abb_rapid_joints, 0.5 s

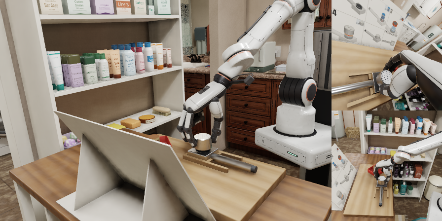R joints -11 -6 129 -41 31 43, 548 51 93, 1 2 -100, 97 -24 0, 50, tips 20 29 176, 34 101 178, 9 101 178, -14 61 79, -31 59 72. Torso joints 432. Base. Camera 982 779 446, -37 -88 -28, -91 40 -6
MoveAbsJ [-10.6,-6.0,129.0,-41.0,30.5,42.9], vmax, fine, tool0;
g_MoveTo 50.4;
Set_thumb [20.2,29.2,176.3];
Set_index [33.5,100.7,178.1];
Set_middle [8.6,100.9,177.7];
Set_ring [-14.0,61.2,79.2];
Set_little [-31.2,59.4,71.9];
Set_torso [431.7];
Set_base [0.0,0.0,0.0];

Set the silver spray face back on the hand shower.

MoveAbsJ [-20.0,1.5,121.2,-61.3,59.3,78.3], vmax, fine, tool0;
g_MoveTo 35.3;
Set_thumb [25.0,53.3,171.3];
Set_index [32.0,89.2,175.9];
Set_middle [9.0,90.2,174.7];
Set_ring [-14.2,61.5,78.9];
Set_little [-30.6,59.4,71.9];
Set_base [0.1,0.1,0.0];
